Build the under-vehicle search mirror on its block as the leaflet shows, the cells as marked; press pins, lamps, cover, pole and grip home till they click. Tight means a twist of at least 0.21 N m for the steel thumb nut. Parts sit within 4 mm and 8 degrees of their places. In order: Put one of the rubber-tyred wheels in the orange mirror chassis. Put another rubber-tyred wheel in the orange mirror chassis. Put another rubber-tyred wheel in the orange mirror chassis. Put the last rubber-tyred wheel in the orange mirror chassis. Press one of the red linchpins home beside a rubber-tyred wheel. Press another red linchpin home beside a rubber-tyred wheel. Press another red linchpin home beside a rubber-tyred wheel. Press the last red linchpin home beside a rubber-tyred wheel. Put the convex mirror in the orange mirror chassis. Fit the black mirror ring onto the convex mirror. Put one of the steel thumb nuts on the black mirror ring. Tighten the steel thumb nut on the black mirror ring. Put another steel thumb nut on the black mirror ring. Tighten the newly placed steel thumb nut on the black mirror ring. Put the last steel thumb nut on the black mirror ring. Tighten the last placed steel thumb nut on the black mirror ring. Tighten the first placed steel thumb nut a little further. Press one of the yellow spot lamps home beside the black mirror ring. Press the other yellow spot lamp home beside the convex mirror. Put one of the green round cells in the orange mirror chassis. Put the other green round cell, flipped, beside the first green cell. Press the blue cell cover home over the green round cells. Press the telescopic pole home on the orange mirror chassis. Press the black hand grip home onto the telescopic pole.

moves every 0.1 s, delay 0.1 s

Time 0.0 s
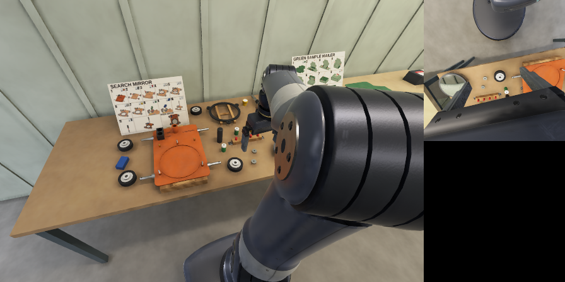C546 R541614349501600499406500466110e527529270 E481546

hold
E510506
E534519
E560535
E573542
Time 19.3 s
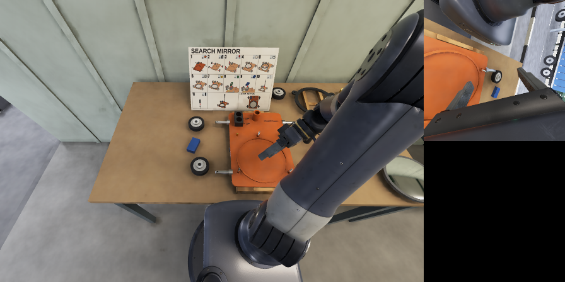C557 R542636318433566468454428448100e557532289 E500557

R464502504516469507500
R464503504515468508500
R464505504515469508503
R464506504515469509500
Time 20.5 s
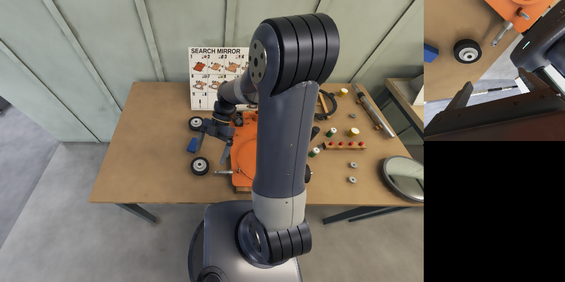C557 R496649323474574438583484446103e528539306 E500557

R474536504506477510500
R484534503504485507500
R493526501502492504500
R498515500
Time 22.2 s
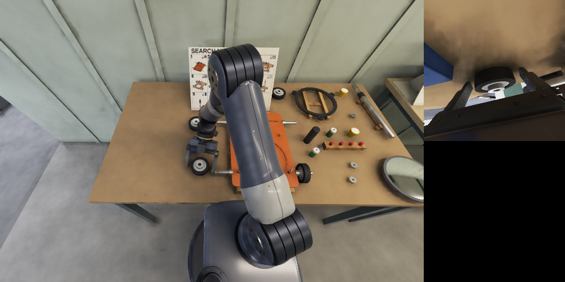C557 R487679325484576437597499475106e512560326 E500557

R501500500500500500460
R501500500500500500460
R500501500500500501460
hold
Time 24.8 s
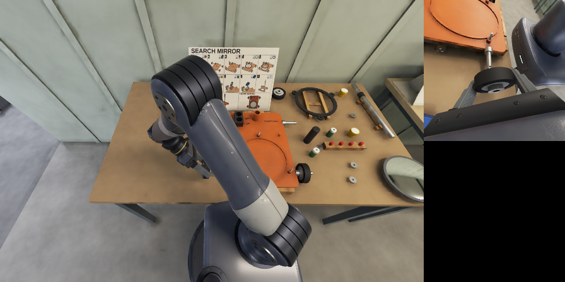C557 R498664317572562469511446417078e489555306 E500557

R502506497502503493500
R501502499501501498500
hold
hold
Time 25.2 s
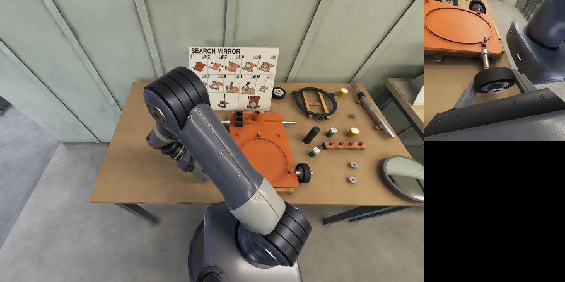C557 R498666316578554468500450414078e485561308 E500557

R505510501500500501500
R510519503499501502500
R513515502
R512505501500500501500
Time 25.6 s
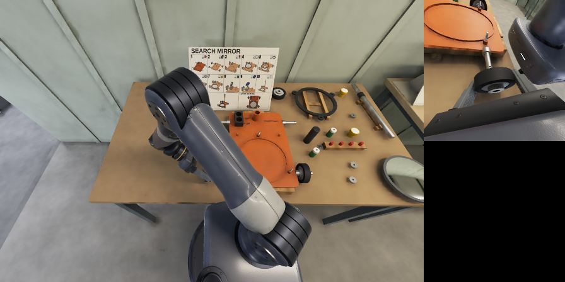C557 R500670317577555468500449414078e485563310 E500557

R507500500
hold
hold
hold
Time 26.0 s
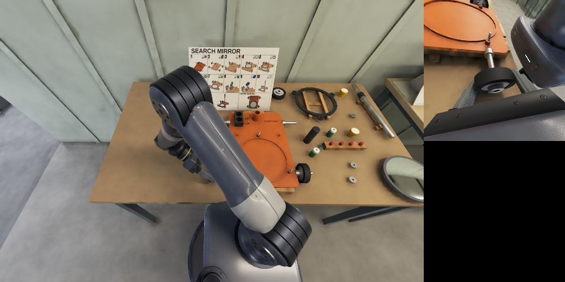C557 R503672317576556468501449414078e486563311 E500557

R512500499
R522500499
R526500500
R524500500
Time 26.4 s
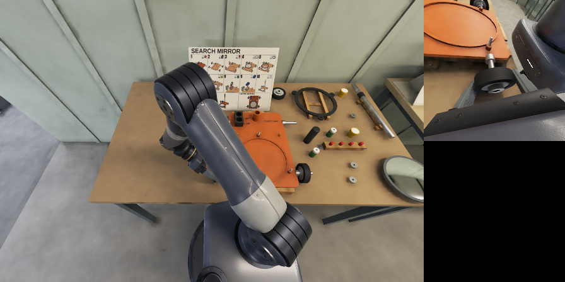C557 R509672317576556467501449414078e488561312 E500557

R519500500
R513500499
R507500499
hold
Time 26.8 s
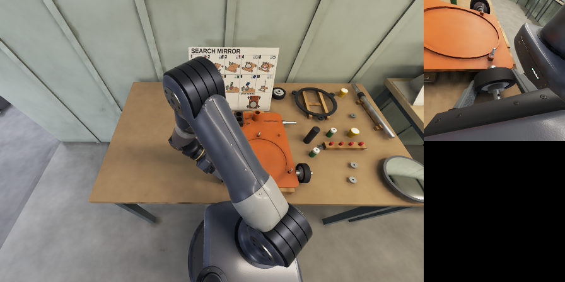C557 R516672317576556467501449414078e492560314 E500557

hold
R500500500
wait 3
R501501500500500500516
hold
hold
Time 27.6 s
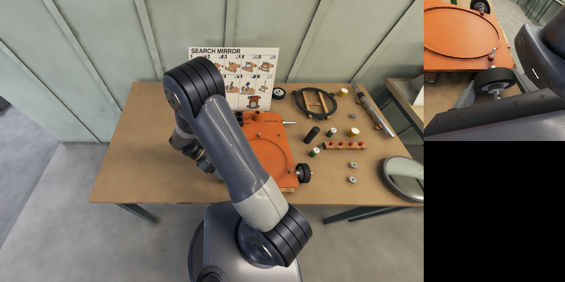C557 R517672317576556467501449414084e492560314 E500557

R500500499
hold
hold
hold
R489491506
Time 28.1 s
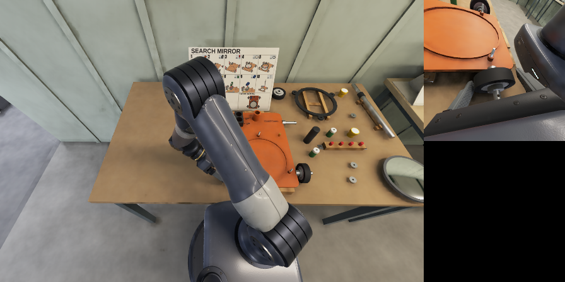C557 R516672317576556467501449414094e492560314 E500557

R477481513500500501500
R472476521500499507500
R474477528498498514503
R478484538497497524500
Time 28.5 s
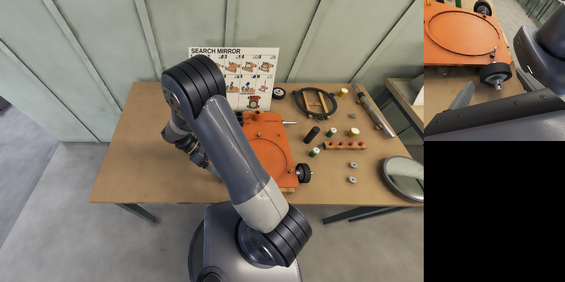C557 R508665322574559468504449414094e493556311 E500557

R480493546496497532500
R480498551495496536500
R479500552496495537504
R479501552497495537500
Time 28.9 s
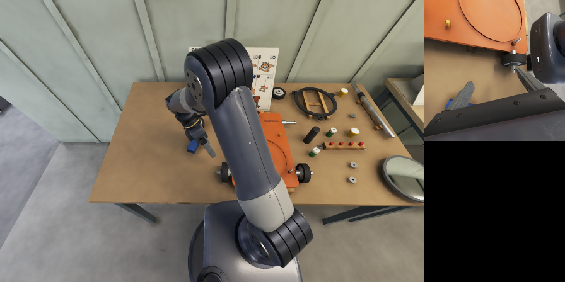C557 R498661341544583466530450418097e505550313 E500557

R479502552496495537500
R478503551496495537500
R478503550496495537503
R480504547496496535500
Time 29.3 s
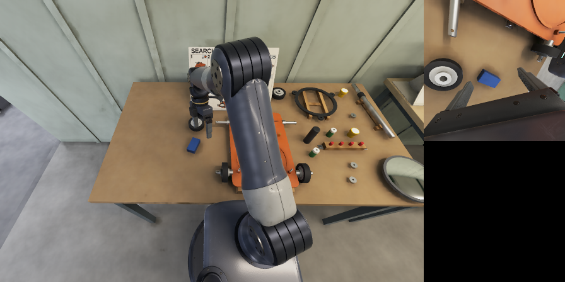C557 R489661363498592461558469425101e515556323 E500557

R483507541497497531500
R487510531498498524500
R491512521498498516500
R495508510499499508500
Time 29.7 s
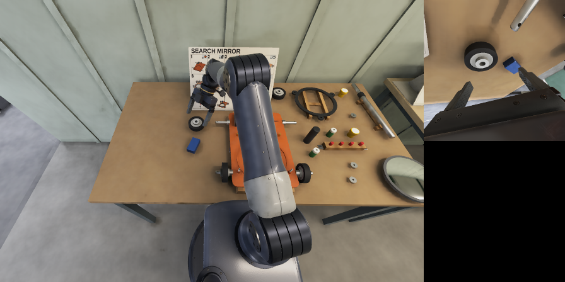C557 R481663381461580455570495429104e521572337 E500557

R498503502499500503500
hold
hold
hold
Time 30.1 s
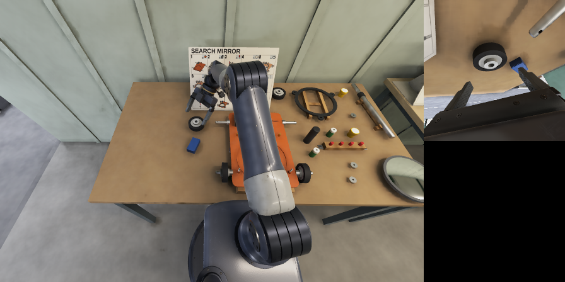C557 R479665384455576453571499430104e522577340 E500557

hold
hold
R500501499
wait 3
R500511500
R500521500501500500500
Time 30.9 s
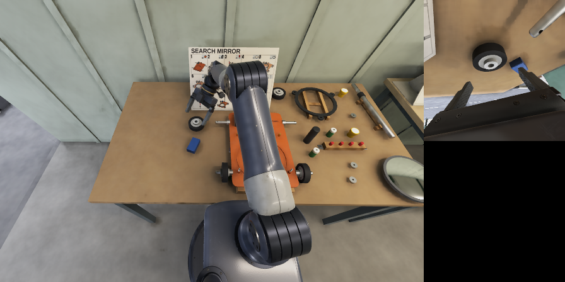C557 R479666384455576453571499430104e522577340 E500557

R500525500
R501524500
R501522499
R500517499
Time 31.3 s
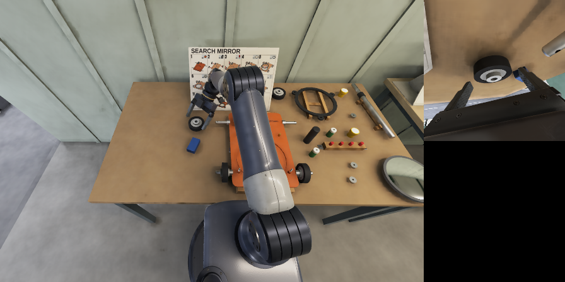C557 R479675384455577454571499430104e521583343 E500557

R500509500
hold
hold
R500500499500500500460
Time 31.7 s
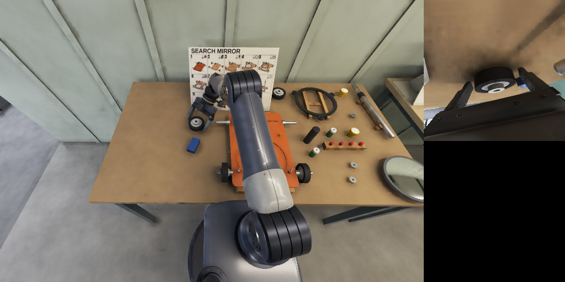C557 R479680384455577454571499430104e521586344 E500557

R500500499500500500460
R500500499500500500460
R501500500500500500466
hold
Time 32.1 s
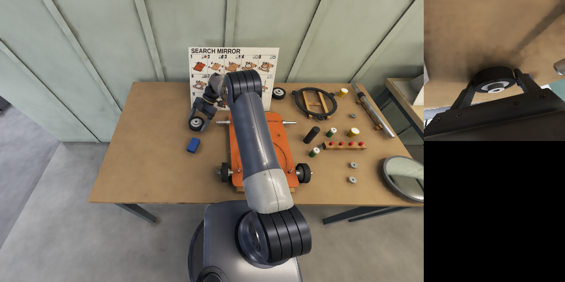C557 R479680384455577454571499430082e521585344 E500557

hold
hold
hold
R501486499502502496500
R503472499504504491500
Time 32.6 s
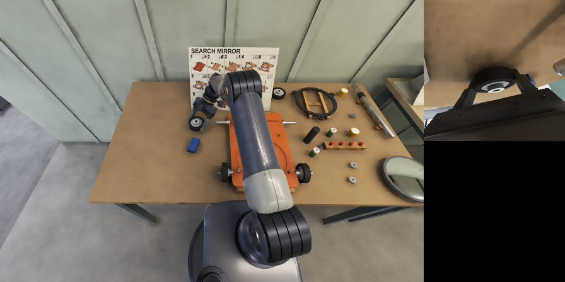C557 R480680384456577454571499430078e521586344 E500557

R507470500507507482500
R511479500510510474500
R513485500512512470500
R514490499512512469500
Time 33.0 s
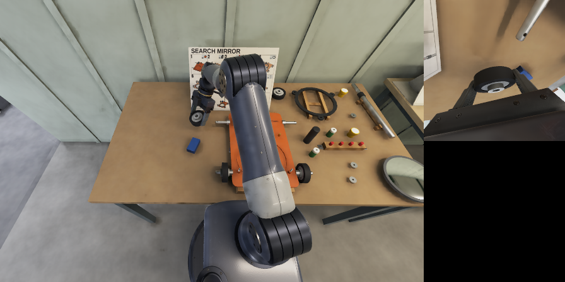C557 R483668384477592469560489421078e518570336 E500557

R514493499512512469500
R514495499513513469500
R515496499513513468500
R515497499513512468500
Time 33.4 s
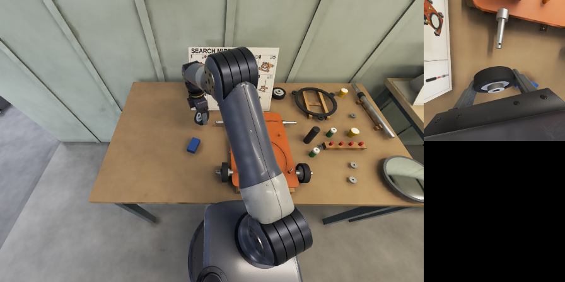C557 R489665384517598488536483408078e510562327 E500557

R514498499512512469500
R513499498512512469500
R512501497512511471500
R511503497511510474500
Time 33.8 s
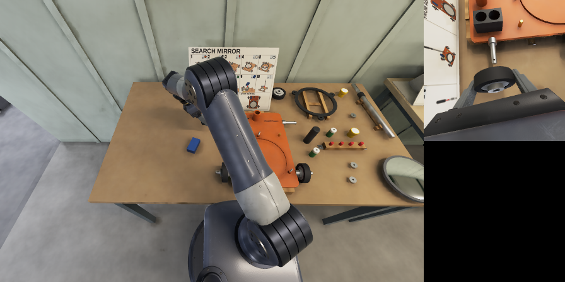C557 R495664384558582499513490401078e500566325 E500557

R509506498508508480500
R506508498505506487500
R503506498503503493500
hold
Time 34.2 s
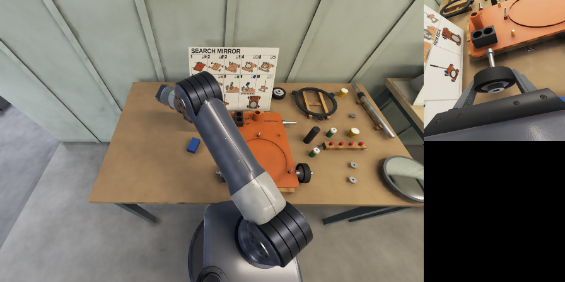C557 R498667383577564500501499400078e492577328 E500557

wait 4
R501500500
hold
hold
hold
R505510500
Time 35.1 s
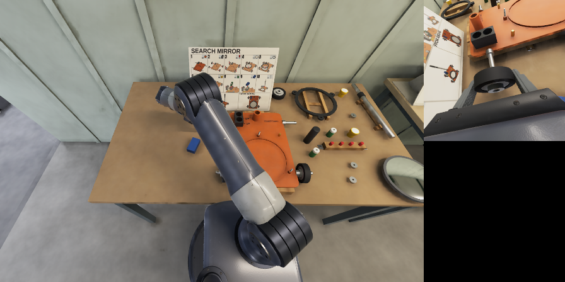C557 R498667383577563500501500400078e492578328 E500557

R510519500499500501500
R513515500
R512505499
hold
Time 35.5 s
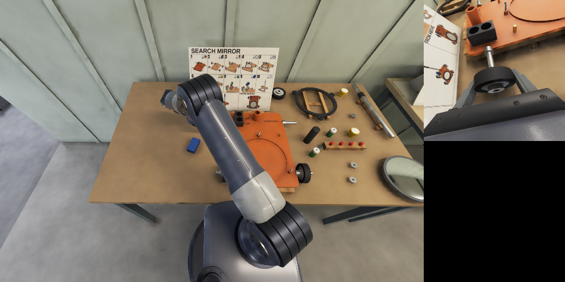C557 R502673383577564500501498400078e493580330 E500557

R503500500
hold
hold
R511500499
R522500499
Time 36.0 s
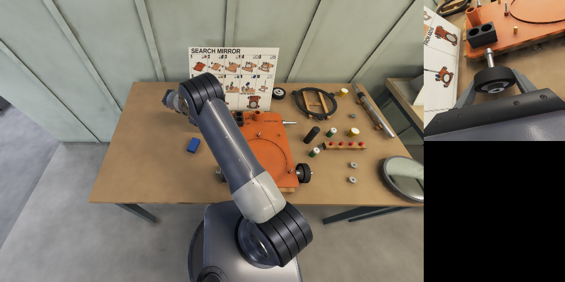C557 R503672383577564500501498400078e494579330 E500557

R526500500
R524500500
R519500500
R513500500
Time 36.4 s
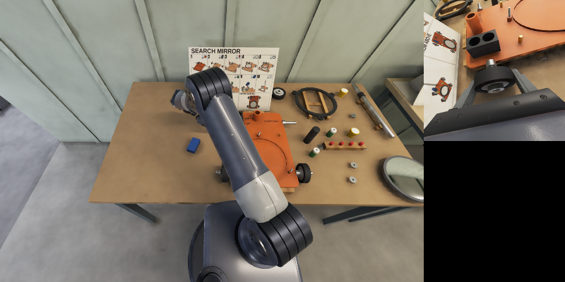C557 R513672383577564500501498400078e499575331 E500557

R507500499
hold
hold
R501500500500500500500
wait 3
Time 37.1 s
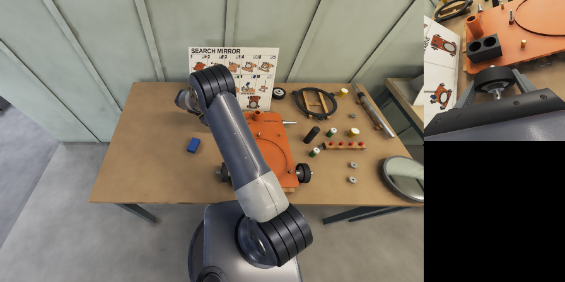C557 R516672383576565500501499400078e500574331 E500557

R501500500
hold
hold
hold
R501500500500500500516
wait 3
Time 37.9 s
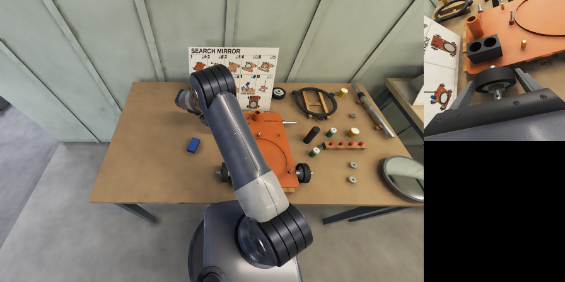C557 R516672383576565500501498400094e501574331 E500557

hold
hold
R490492499
R481482499
R476475499
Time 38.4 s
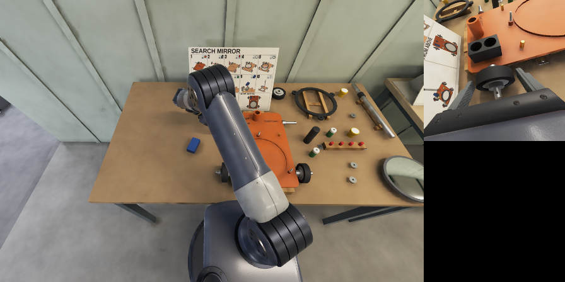C557 R513670383576564500501499400094e500574331 E500557

R478471499500500500507
R487467499
R496464500500501500511
R500469500
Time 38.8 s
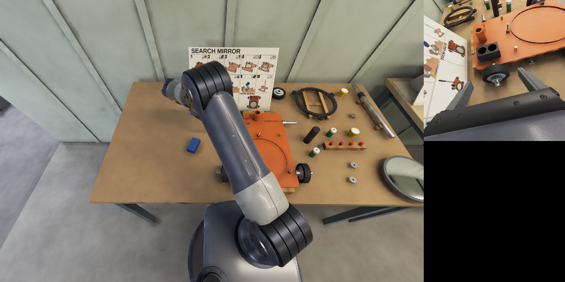C557 R506656383577564500501499400105e498569326 E500557

R501478499
R501489499
hold
hold
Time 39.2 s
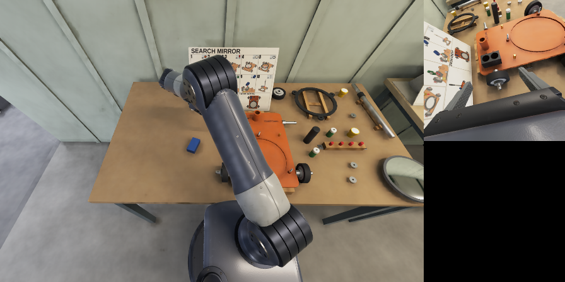C557 R506648383576564499500499400105e499564323 E500557

hold
B500494500
B500484500
R502500500 B500472499
B500461499
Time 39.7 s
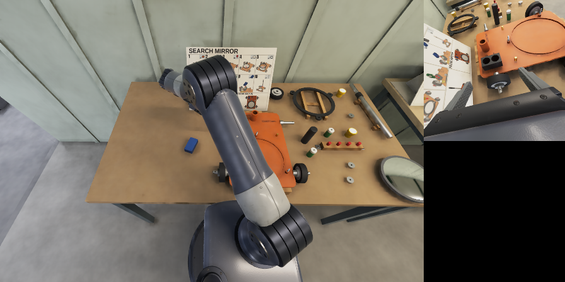C557 R506649383577564499500499400105e498564323 E500557

B500452499
B501444500
B501439499
B500436499
